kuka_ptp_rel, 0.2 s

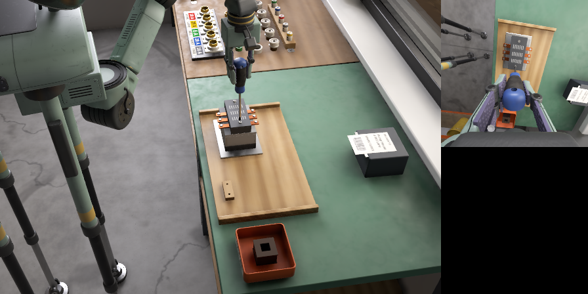R joints -50 124 57 104 47 108 20, 565 -107 277, 0 0 -100, 100 -2 0, 31. Torso joints 602. Base. Camera 219 -1094 1012, 20 69 -69, 96 -30 -1

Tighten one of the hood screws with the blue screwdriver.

PTP_REL {A1 0.16, A2 0.16, A3 0.38, A4 -0.24, A5 0.02, A6 -0.18, A7 -25.45}
GRIP(21.6)
